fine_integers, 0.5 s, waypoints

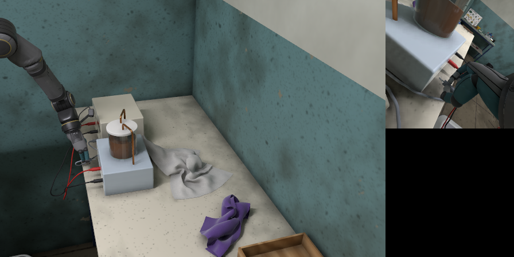R 460 -53 24, 20 1 -98, 3 -100 0, 2, tips 16 28 91, 15 48 91, 6 38 53. Base. Camera 409 -1261 836, 29 82 -50, 95 -31 4
46003,-5342,2370,-31223,-532,-3179,197,1575,2829,9054,1536,4771,9149,554,3802,5253,0,0,0

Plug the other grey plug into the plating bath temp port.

46640,-5338,2776,-31230,-253,-2809,0,1605,3237,8903,1616,4335,8937,554,3762,5256,-7,-1,0
